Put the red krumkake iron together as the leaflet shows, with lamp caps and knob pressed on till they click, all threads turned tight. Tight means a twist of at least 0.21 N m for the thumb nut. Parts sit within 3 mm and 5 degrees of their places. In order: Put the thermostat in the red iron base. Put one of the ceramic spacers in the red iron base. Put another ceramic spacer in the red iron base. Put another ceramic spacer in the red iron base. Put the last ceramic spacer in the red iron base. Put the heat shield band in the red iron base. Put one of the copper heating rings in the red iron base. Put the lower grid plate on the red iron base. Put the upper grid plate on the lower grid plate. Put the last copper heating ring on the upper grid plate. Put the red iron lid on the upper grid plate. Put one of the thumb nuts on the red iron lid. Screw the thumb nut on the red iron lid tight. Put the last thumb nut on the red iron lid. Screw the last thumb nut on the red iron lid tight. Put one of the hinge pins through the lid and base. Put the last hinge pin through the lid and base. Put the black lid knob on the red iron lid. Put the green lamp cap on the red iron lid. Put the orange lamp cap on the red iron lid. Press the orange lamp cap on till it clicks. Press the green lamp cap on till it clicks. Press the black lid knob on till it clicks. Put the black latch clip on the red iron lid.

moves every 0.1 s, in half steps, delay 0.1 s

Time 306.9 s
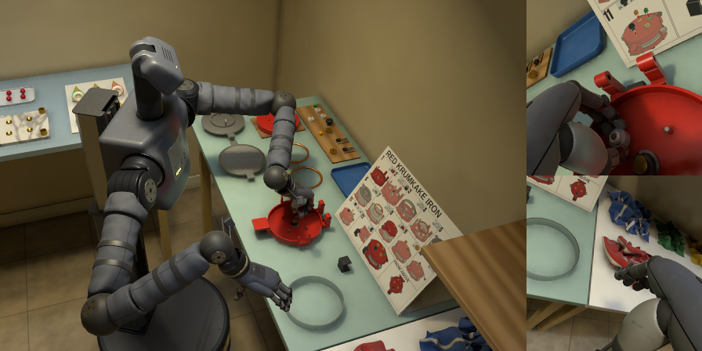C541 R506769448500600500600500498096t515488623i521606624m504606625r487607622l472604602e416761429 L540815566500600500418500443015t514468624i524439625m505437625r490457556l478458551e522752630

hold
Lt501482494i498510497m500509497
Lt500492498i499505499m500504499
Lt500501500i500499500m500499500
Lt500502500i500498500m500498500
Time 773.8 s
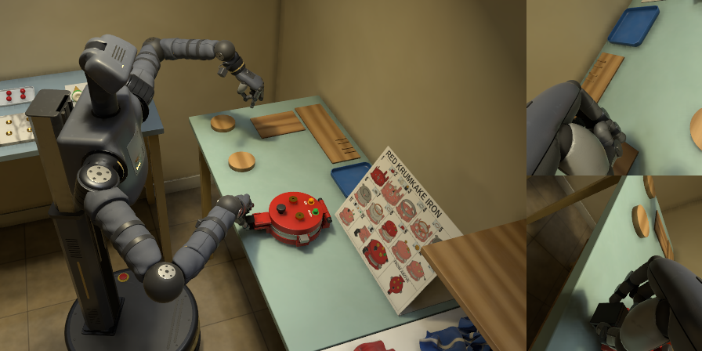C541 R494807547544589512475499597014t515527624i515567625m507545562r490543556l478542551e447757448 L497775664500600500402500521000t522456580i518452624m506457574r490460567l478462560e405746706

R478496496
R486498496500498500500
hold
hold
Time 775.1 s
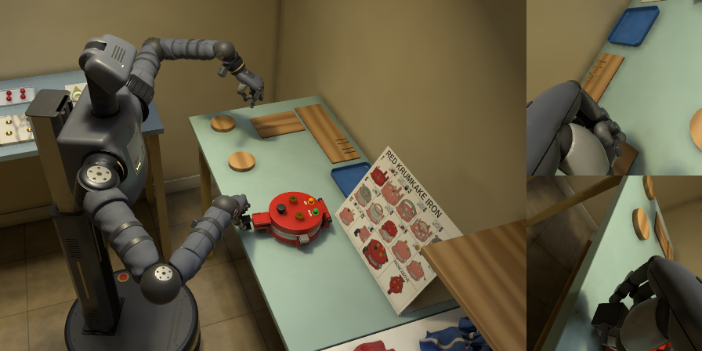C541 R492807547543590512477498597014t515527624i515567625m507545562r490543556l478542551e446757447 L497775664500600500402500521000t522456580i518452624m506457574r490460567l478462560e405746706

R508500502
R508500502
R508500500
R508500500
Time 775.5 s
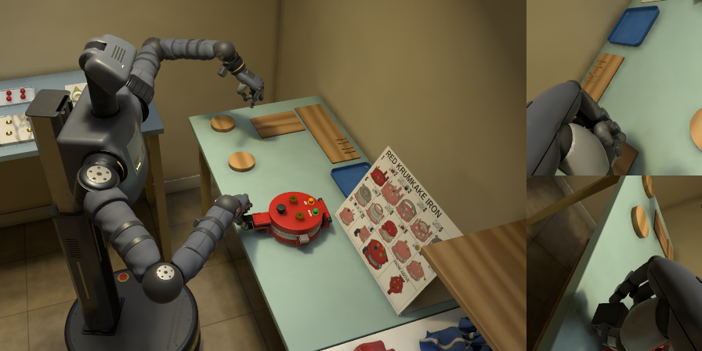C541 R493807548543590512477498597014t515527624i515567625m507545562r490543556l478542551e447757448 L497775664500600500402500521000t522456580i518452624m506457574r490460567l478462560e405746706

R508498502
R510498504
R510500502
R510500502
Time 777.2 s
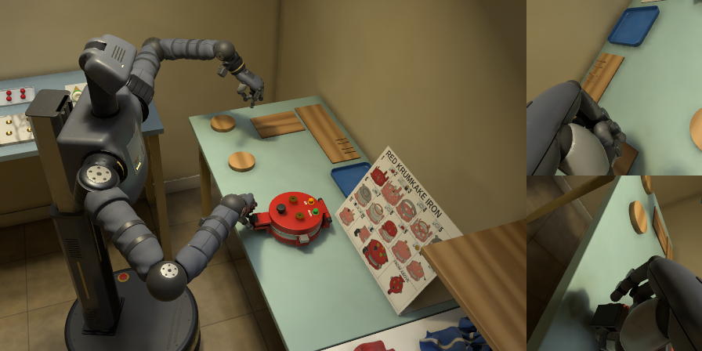C541 R497807548543590512477498597023t515521624i515574625m507544565r490542558l478541552e449757450 L497775664500600500402500521000t522456580i518452624m506457574r490460567l478462560e405746706

Rm500500506r500501505
R494498498t500509500i500492500m500499506r500499506l501500505
R486498496500500502500t500512500i500488500
R484500496500500504500t500511500i500488500
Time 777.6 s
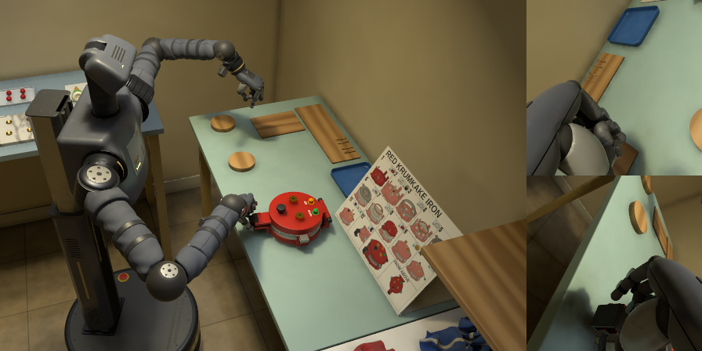C541 R496807548543590512477498597019t515523624i515571625m507543574r490541565l479539559e449757449 L497775664500600500402500521000t522456580i518452624m506457574r490460567l478462560e405746706

R490500500498500506500t501502500i501497500
R498500500498500508500t501506498i501493498m500500498r500500498l500500498
R502500502498500508500t500501500i500499500m499500500r500500499l500499500
R502500502496500508500t500503499i500494499m500500499l500500499
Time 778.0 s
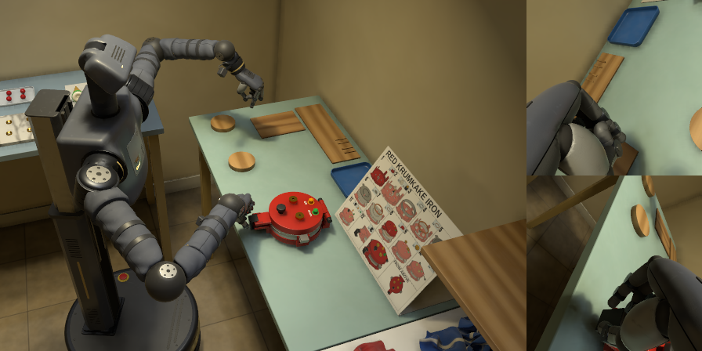C541 R494807548539592511477498597008t515530624i516563625m507543574r490540566l479539560e449757449 L497775664500600500402500521000t522456580i518452624m506457574r490460567l478462560e405746706

R500498500496500508500t500506499i501492498m500500497r500501498l500500498
R500498500498498508500t500498500i500501500m500501501r500500501l500500501
R502500500498498508500t500503500i500498500m500500501r500500501l501500500
R502500500498500508500t500498502i499505502l500500502
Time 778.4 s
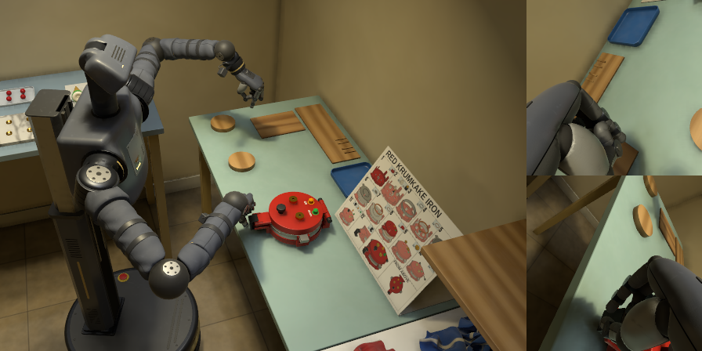C541 R494807548533594509477499597000t515535623i516556624m507543572r490541564l478539558e451756451 L497775664500600500402500521000t522456580i518452624m506457574r490460567l478462560e405746706

R502500500498500508500t500501500i500499500l501500500
R502498502498500508500t500498501i500503501l500500501
R502498500496500508500t500499500
R500500500
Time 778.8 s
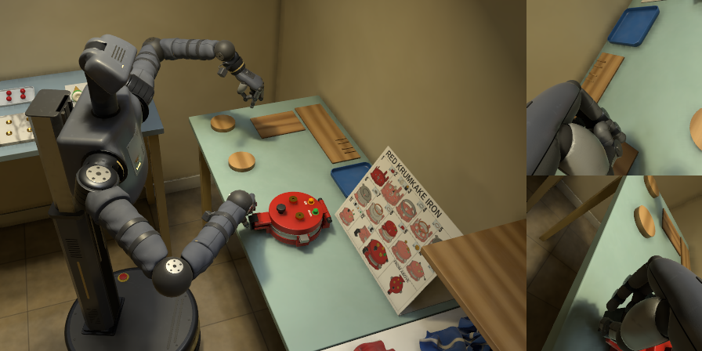C541 R494807548528596507477499597002t515534624i516559625m507543574r490540566l479539559e453756452 L497775664500600500402500521000t522456580i518452624m506457574r490460567l478462560e405746706

hold
hold
hold
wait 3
R504500500
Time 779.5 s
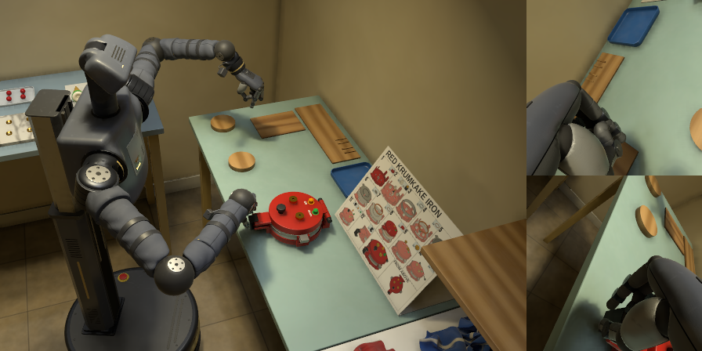C541 R494807548525597506477500597004t515533624i516561626m507543574r490540566l479539560e453756453 L497775664500600500402500521000t522456580i518452624m506457574r490460567l478462560e405746706

R506500502
R506500502
R504500502
R504500502
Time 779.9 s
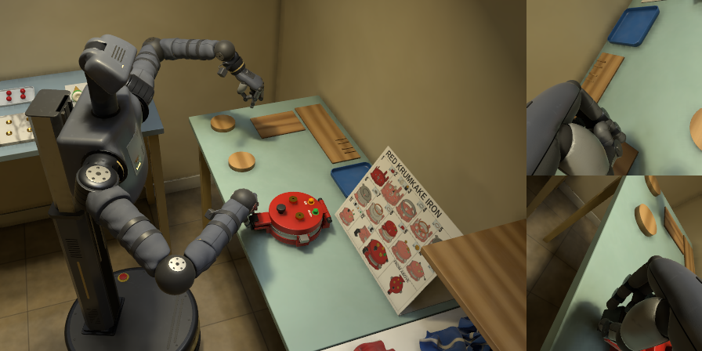C541 R496807548526596506477500597004t515533624i516561626m507543574r490540566l479539560e454756454 L497775664500600500402500521000t522456580i518452624m506457574r490460567l478462560e405746706

R506500502
R506500500
R506500500
R506500502
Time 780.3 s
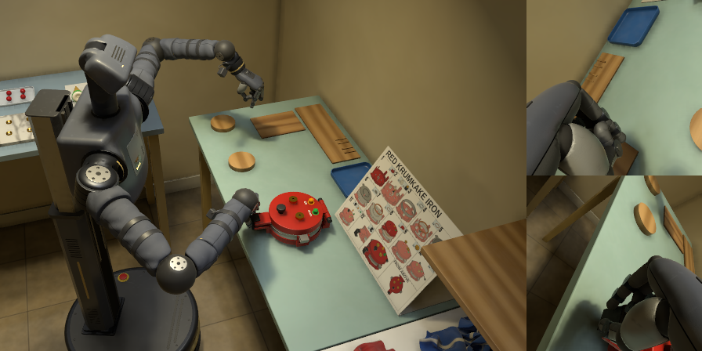C541 R497807549525597506477500597004t515533624i516561626m507543574r490540566l479539560e455756454 L497775664500600500402500521000t522456580i518452624m506457574r490460567l478462560e405746706

R504500502
hold
Rt499500500i499500500
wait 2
R486490496t499491500i499510499e494490492
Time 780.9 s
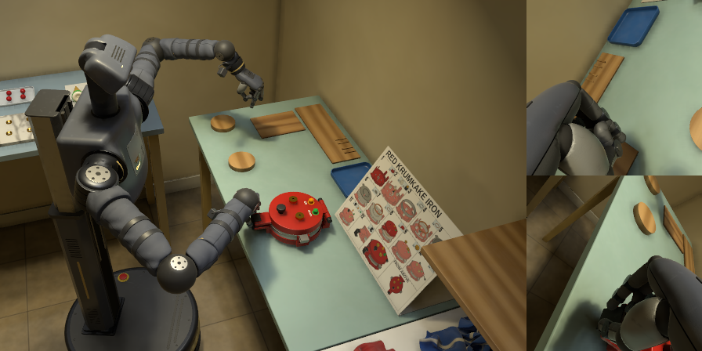C541 R497807549525597506477500597004t516533624i516560626m507543574r490540566l479539560e455756455 L497775664500600500402500521000t522456580i518452624m506457574r490460567l478462560e405746706

R472478492t499480500i499521499e486482482
R466456490t499476500i499524500e486474482
R474436486500500502500t500484500i500516500e488470484
R494434466500500504500i500506500e482470480
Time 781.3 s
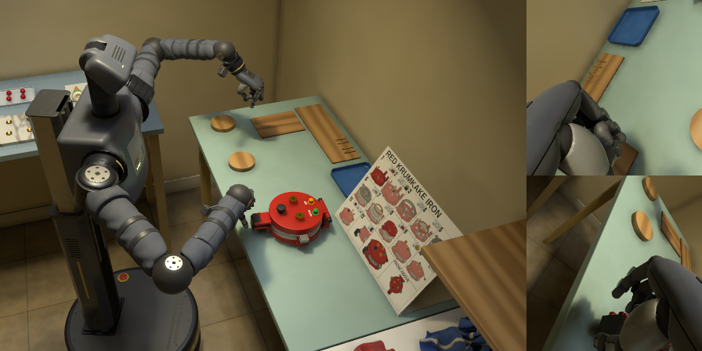C541 R492801547526596506477500597035t514513625i514582625m507543574r490540566l479539560e453753452 L497775664500600500402500521000t522456580i518452624m506457574r490460567l478462560e405746706

R517444440498500508500
R537460420498500510500
R549474413498500512500
R553482411496500512500
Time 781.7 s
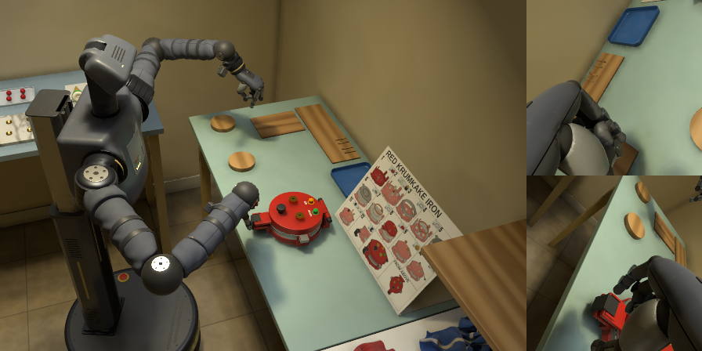C541 R496790534520598505477500597040t515509624i515585625m507543574r490540566l479539560e448748447 L497775664500600500402500521000t522456580i518452624m506457574r490460567l478462560e405746706

R553484411496500512500
R553484411496500512500e504488502
R553484411496500512500e510486506
R553484411496500512500e516488512
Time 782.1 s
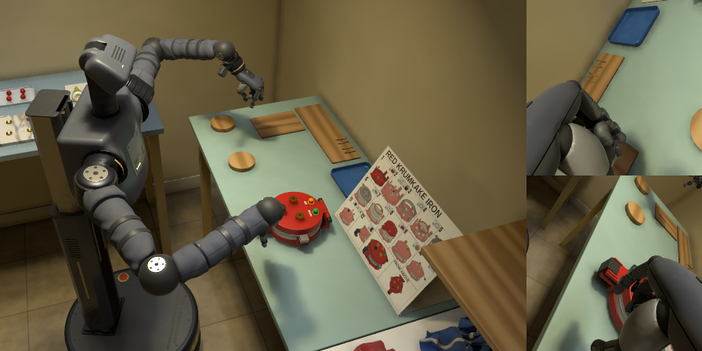C541 R507786514511599503477500597040t515509624i515585625m507543574r490540566l479539560e447747446 L497775664500600500402500521000t522456580i518452624m506457574r490460567l478462560e405746706

R551484413496500512500e520488516
R549484419498500510500
R545486427496500508500
R535488444496500506500
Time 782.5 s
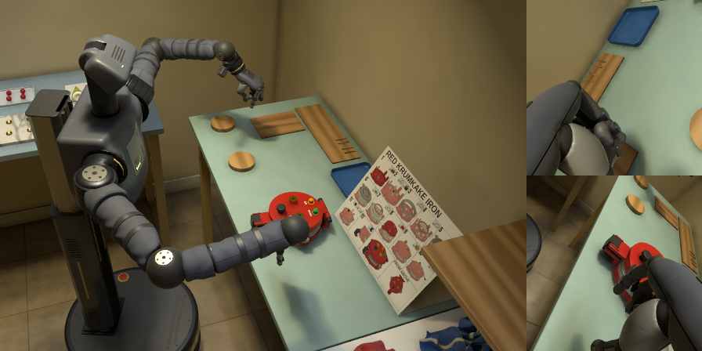C541 R518783496503600502477499597040t515509624i515585625m507543574r490540566l479539560e451744449 L497775664500600500402500521000t522456580i518452624m506457574r490460567l478462560e405746706

R522494462498500506500
R510496480
R502498494498500500500
hold
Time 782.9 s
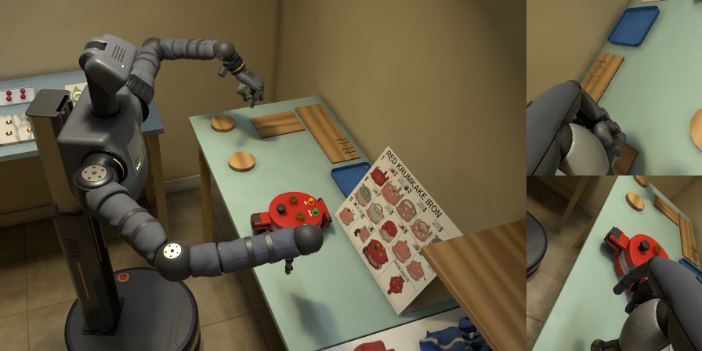C541 R522781489499600501476499597040t515509624i515585625m507543574r490540566l479539560e455743453 L497775664500600500402500521000t522456580i518452624m506457574r490460567l478462560e405746706

hold
hold
Lt499499508i498491503
Lt497508529i497472504
Lt495532543i497454502
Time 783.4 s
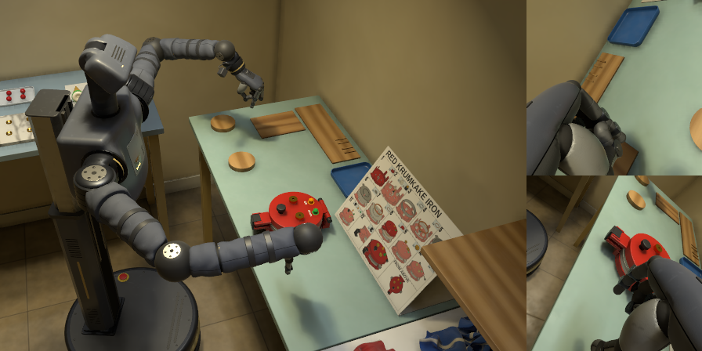C541 R521782489500600500477500597040t515509624i515585625m507543574r490540566l479539560e455743453 L497775664500600500402500521000t521456582i517451625m506457574r490460567l478462560e405746706

Lt495551534i499451497l501499500
Lt496546516i500465495
Lt499529501
Lt499512498
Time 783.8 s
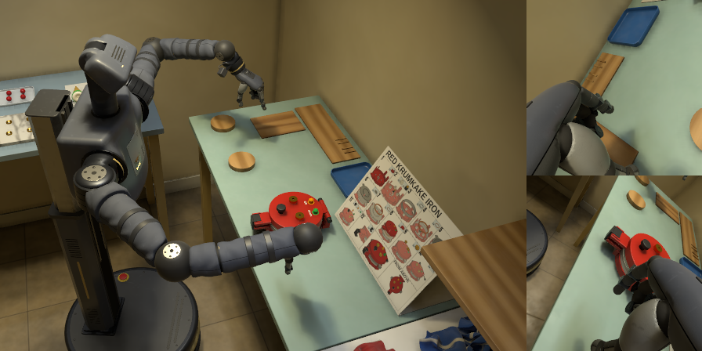C541 R521782489500600500477500597040t515509624i515585625m507543574r490540566l479539560e455743453 L497775664500600500402500521056t516500625i515401626m506457574r490460567l478461560e405746706

hold
hold
hold
hold
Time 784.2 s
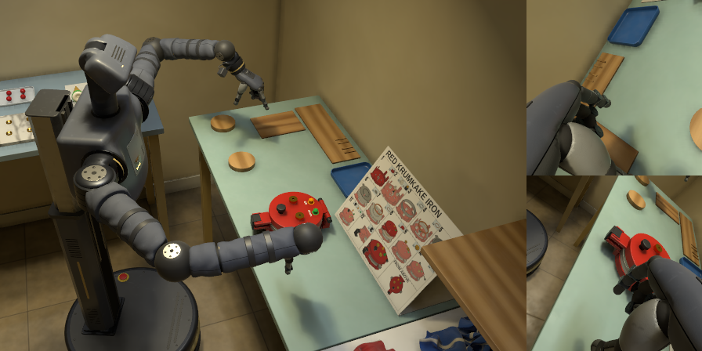C541 R521782489500600500477500597040t515509624i515585625m507543574r490540566l479539560e455743453 L497775664500600500402500521070t515512623i515396624m506457574r490460567l479461560e405746706

hold
hold
hold
hold
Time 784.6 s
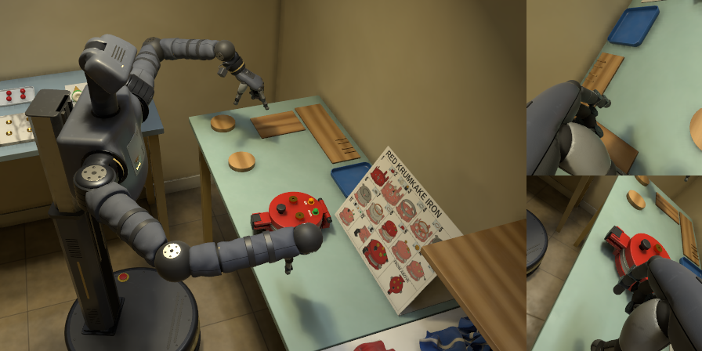C541 R521782489500600500477500597040t515509624i515585625m507543574r490540566l479539560e455743453 L497775664500600500402500521071t515512623i515396624m506457574r490460567l479461560e405746706

hold
